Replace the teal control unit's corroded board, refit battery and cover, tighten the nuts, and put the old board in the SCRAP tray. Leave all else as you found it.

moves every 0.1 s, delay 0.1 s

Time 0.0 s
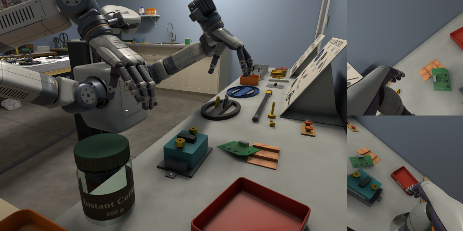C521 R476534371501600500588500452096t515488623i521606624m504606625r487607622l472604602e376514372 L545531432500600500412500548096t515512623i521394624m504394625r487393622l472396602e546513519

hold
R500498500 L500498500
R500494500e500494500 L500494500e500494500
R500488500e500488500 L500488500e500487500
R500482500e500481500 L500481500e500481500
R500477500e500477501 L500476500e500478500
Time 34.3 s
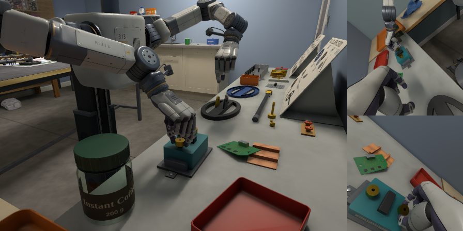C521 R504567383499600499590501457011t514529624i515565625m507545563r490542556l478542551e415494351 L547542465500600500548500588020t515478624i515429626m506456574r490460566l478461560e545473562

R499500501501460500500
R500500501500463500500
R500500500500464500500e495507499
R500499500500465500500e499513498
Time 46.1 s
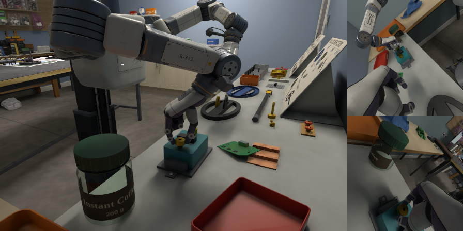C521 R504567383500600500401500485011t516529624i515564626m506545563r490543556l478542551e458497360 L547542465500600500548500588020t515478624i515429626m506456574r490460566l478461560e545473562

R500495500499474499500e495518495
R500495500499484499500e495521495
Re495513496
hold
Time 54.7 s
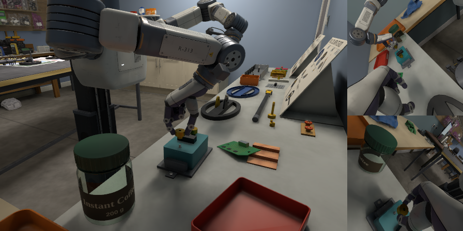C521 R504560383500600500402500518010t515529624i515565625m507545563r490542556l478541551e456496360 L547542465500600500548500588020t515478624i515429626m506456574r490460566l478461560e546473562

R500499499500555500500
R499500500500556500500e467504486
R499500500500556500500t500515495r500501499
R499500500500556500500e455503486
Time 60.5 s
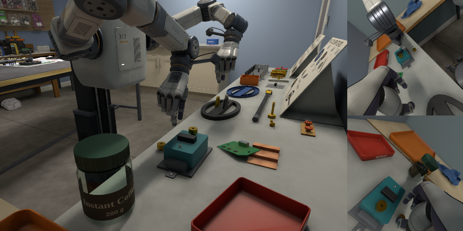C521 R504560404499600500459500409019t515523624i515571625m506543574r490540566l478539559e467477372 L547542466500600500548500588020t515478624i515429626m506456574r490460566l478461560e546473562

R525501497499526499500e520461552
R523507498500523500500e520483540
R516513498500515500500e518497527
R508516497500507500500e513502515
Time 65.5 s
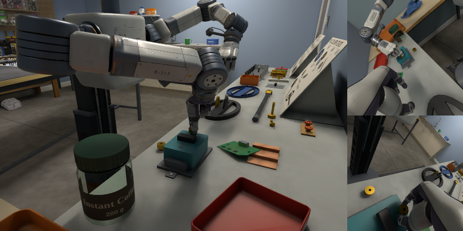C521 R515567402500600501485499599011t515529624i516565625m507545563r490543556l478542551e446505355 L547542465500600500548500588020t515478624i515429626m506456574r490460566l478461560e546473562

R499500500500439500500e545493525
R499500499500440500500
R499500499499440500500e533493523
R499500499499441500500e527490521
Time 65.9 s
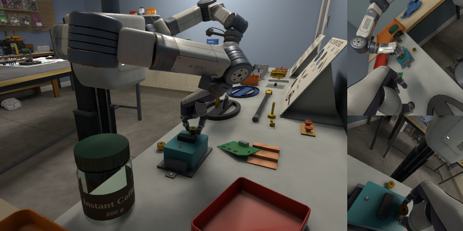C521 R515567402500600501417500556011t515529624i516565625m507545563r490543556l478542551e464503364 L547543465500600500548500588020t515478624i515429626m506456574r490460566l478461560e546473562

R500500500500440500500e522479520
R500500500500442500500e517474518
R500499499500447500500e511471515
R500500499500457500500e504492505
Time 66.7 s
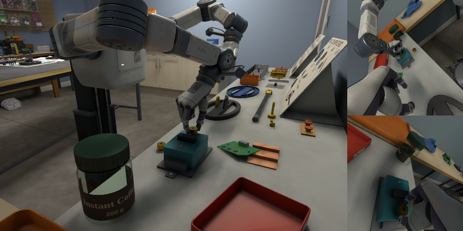C521 R515567402500600500418500442011t516528624i516564625m507545563r490543556l478542551e474495372 L547542465500600500548500588020t515478624i515429626m506456574r490460566l478461560e546474562

hold
R500500500500503500500t501509498i501491498
R500500500500506500500t500501500i500499500e501494502
R500500500500518500500t500498500i500502500e502493503
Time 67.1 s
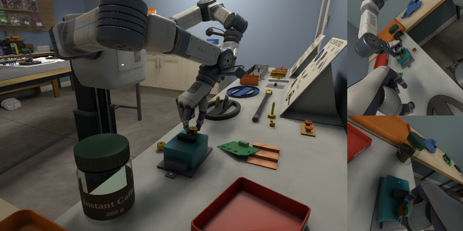C521 R515567402500600500418500443011t515528624i516564625m507545563r490543556l478542551e474496372 L547542465500600500548500588020t515478624i515429626m506456574r490460566l478461560e546473562

R500500500500531500500t500496500i500504500
R501500500500545500500t500495500i500505500m500499502r500499502l500499501e497505496
R500500499500555500500i500505500m500499506r500498504l501498503
R500500499500560500500t500498500i500502500r501497505l501498506e484507485
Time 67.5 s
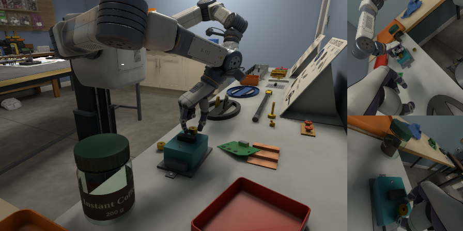C521 R515567402500600500403500476018t515524625i516569626m507545563r490543556l478542551e474495372 L547542466500600500548500588020t515478624i515429626m506456574r490460566l478461560e546473562

R499501499500560500500m500500506r500499506l500499504
R500500500500560500500m500500505l500500503
R500500500500559500500m500500504r500500504
R500500500500560500500m500500503r500500502l501500502e458504474
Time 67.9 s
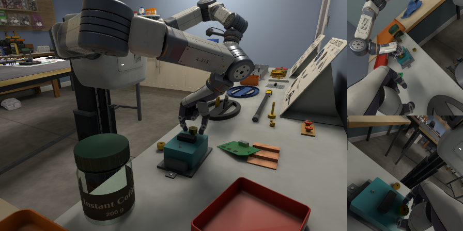C521 R515567402500600499416500554020t515522625i516571625m507544571r490541563l478540557e466498365 L547542465500600500548500588020t515478624i515429626m506456574r490460566l478461560e546473562

R500500500500560499500r500500502
R499499500500561499500e450496477
R499499500500560499500l500499501
R499499500500560499500e451489485
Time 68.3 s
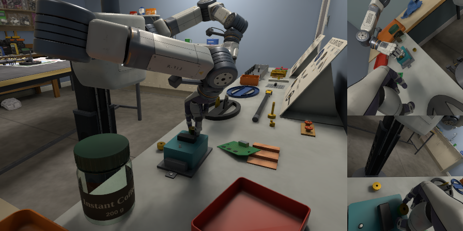C521 R515567402499600499481501598020t515522625i516571625m507544574r490541566l479540559e449499356 L547542465500600500548500588020t515478624i515429626m506456574r490460566l478461560e546474562

R500500501500558499500
R500499501500551499500e467481495
R499500501500543499500
R499500501500537499500
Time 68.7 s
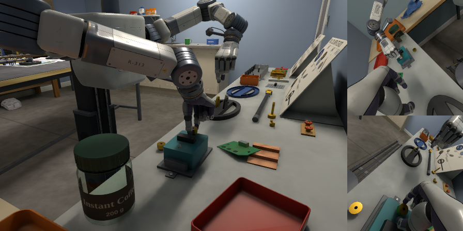C521 R515567402499600500555501583019t515523624i516571625m507544574r490541566l478539559e432494352 L547542465500600500548500588020t515478624i515429626m506456574r490460566l478461560e546473562

R499500501500534499500
R500499501500532500500e497480504
R500499501500529500500e496496500
R500500501500530500500e495513496
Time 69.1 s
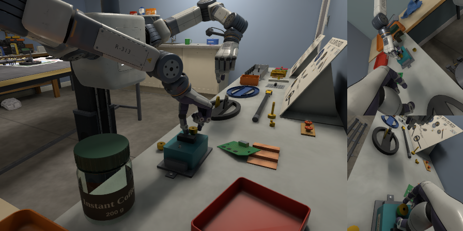C521 R515567402500600500587501550020t515522625i516571625m507544574r490541566l478539559e429486353 L547542465500600500548500588020t515478624i515429626m506456574r490460566l478461560e546473562

R500501500500534500500e497528494
R500501499500541500500e506531496
R501500499500548500500
R502499500500553499500
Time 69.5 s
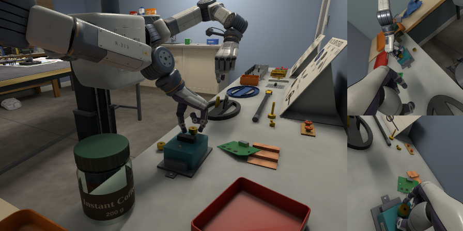C521 R514567402499600500600501506020t515522625i516571625m507544574r490541566l478539559e428494352 L547542465500600500548500588020t515478624i515429626m506456574r490460566l478461560e546473562

R502499501499557499500
R501500500499560500500e560501519
R501500500499561501500
R501500500499561501500e559503527
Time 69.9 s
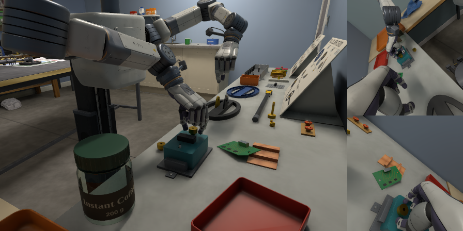C521 R515567402500600501578500437020t515522625i516571625m507544574r490541566l478539559e444497355 L547542465500600500548500588020t515478624i515429626m506456574r490460566l478461560e546473562

R500500501500561501500e553498529
R499501501500560501500e547480533
R499500500499557502500e539468533
R500500500499542502500e527470528
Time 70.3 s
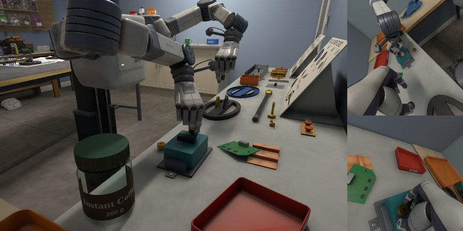C521 R515567402501600501508501400020t515522625i516571625m507544574r490541566l478539559e465496365 L547542465500600500548500588020t515478624i515429626m506456574r490460566l478461560e546473562

R500499500500528501500e515479518
R500500500500518500500
R499500499500516500500e506495507
R500500500500515501500e506493508
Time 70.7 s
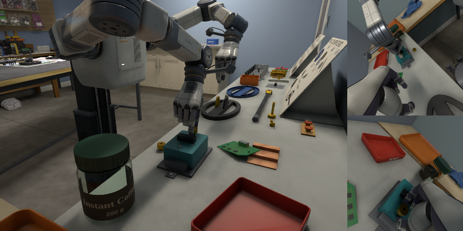C521 R515567402500600500463500407020t515522625i516571625m507544574r490541566l478539559e472487372 L547542466500600500548500588020t515478624i515429626m506456574r490460566l478461560e546473562

R501500500500515501500e507483513
R500501504501514501500e512456533
R499500502500519500500e515435555
R500498499499528500500e516435569
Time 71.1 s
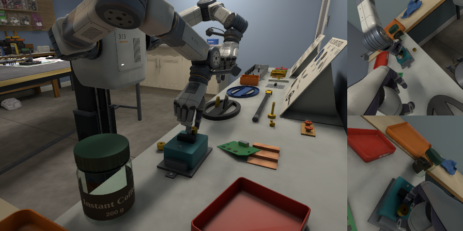C521 R515568403499600500445500416020t515522625i516571625m507544574r490541566l478539559e476480378 L547542465500600500548500588020t515478624i515429626m506456574r490460566l478461560e546473562

R501497498499530500500e512459557
R501499499500518500500
R500500499501507500500
hold
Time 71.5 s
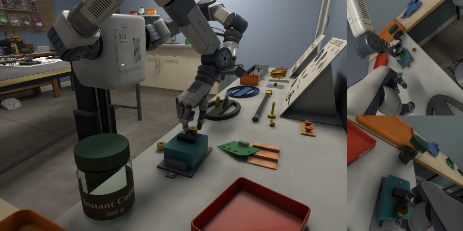C521 R515567403500600499421499438020t515522625i516571625m507544574r490541566l478539559e481462399 L547542466500600500548500588020t515478624i515429626m506456574r490460566l478461560e546474562

hold
hold
R500500501
hold
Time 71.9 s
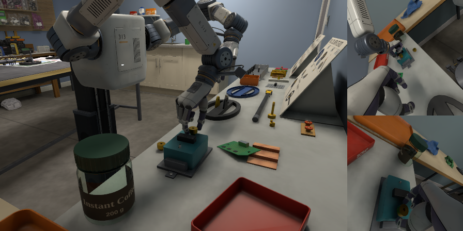C521 R515567402500600500421500439020t515522625i516571625m507544574r490541566l478539559e481462398 L547542465500600500548500588020t515478624i515429626m506456574r490460566l478461560e546474562

R500501500e501498504
hold
R500500501
hold
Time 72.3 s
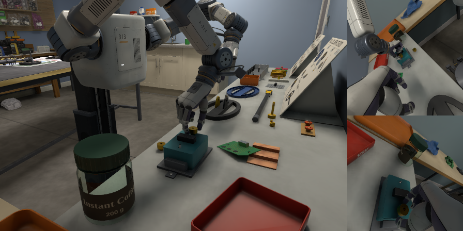C521 R515567402500600500421500439020t515522625i516571625m507544574r490541566l478539559e481462399 L547542465500600500548500588020t515478624i515429626m506456574r490460566l478461560e546473562

hold
Rt500505500i499495500
Rt500506500
Ri500494500
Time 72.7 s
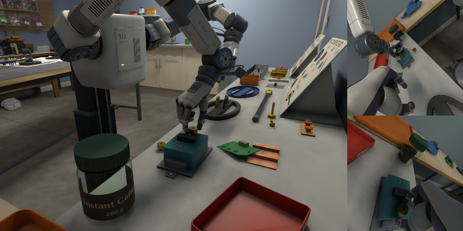C521 R515567403500600500421500439018t515523625i515570626m507544574r490541566l478539559e481462399 L547542465500600500548500588020t515478624i515429626m506456574r490460566l478461560e546473562

Rt500505500i500499500
Rt500505500
Rt500505498i501493498
Rt501510496i502485496m500500497r500500497l501501498
Rt501516495i503480494
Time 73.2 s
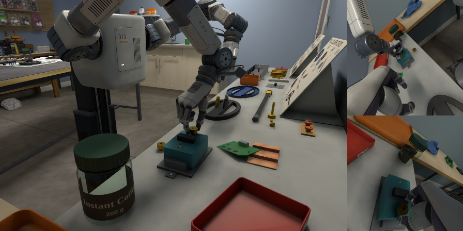C521 R515567403500600500421500439011t515529624i515567626m507544574r490541566l478539559e481462399 L547542465500600500548500588020t515478624i515429626m506456574r490460566l478461560e546473562

R500500500500498500500m500500497r500500497l501500497
R500499500500486500500m500500497r500500497l501500498e496502490
R500500500500472500500i503483495m500500497l500500498e492506478
R500500500500457500500m500500497r500500497l500500498e486513464
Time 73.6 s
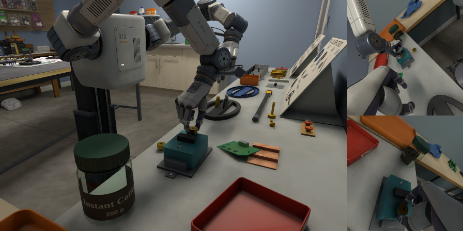C521 R515567402500600500428500431010t515529624i515565625m507544570r490540562l479540556e481462398 L547542465500600500548500588020t515478624i515429626m506456574r490460566l478461560e546473562

R500500500500446500500e481521454
R500500500501440500500m500500497r500501497l500501498e474529445
R501500499501439499500e467536442
R501500499501440499500t502516495m500500497r500501498l500501498e460535445
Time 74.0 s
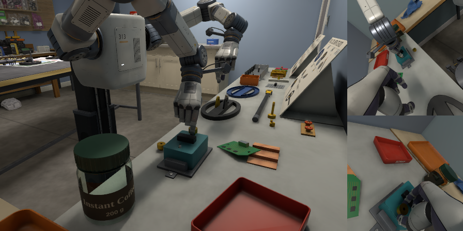C521 R514567402499600500491500400010t515529624i516565626m507544566r490541559l479540553e474469382 L547542465500600500548500588020t515478624i515429626m506456574r490460566l478461560e546473562

R501499500500440498500
R501499500500440499500m500501498r500501498l500501498e449517461
R500499501500440499500e440525460
R500499500500440499500
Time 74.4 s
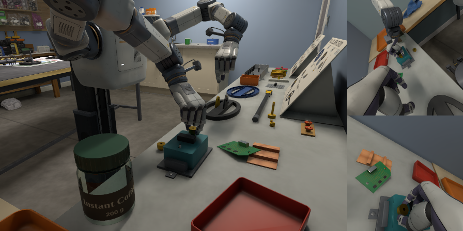C521 R515567402499600500566501425011t515529624i516565626m507545564r490542557l478542551e456479364 L547542465500600500548500588020t515478624i515429626m506456574r490460566l478461560e546473562

R500500500500440499500
R500499501500445499500
R500500501500452500500
R500500501501457500500e484484502
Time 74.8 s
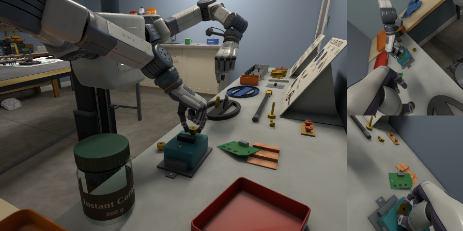C521 R515567402500600499600500492011t515529624i516565626m507545563r490542556l478542551e434486354 L547542465500600500548500588020t515478624i515429626m506456574r490460566l478461560e546473562

R500499501501464500500
R500499501501470500500e501484505
R500499501500473500500e500502499
R500499500500473500500e496520493
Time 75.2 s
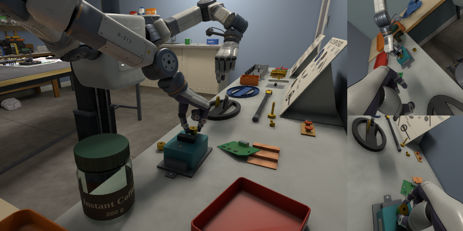C521 R515567402499600500592501538011t515529624i516565626m507545563r490542556l478542551e430480356 L547542465500600500548500588020t515478624i515429626m506456574r490460566l478461560e546474562

R500500500500472500500e495534490
R500500500500467500500e498543490
R500499501500463500500e505545493
R499499500500458500500
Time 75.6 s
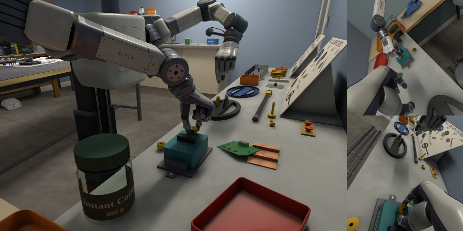C521 R515567402499600500570501572011t515529624i516565626m507545563r490542556l478542551e429491352 L547542465500600500548500588020t515478624i515429626m506456574r490460566l478461560e546473562

R499500500500450500500
R500500500500443500500
R500499500501440500500
R499499500500439500500e551506518
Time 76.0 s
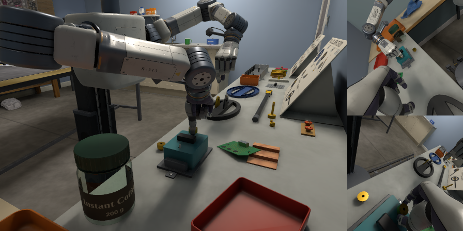C521 R515567402500600500509500600011t515529624i516565626m507545563r490542556l478542551e439502353 L547542465500600500548500588020t515478624i515429626m506456574r490460566l478461560e546473562

R499500500500439500500
R499499500500438500500e548497524
R499499500500439500500e543492525
R499499500499440500500
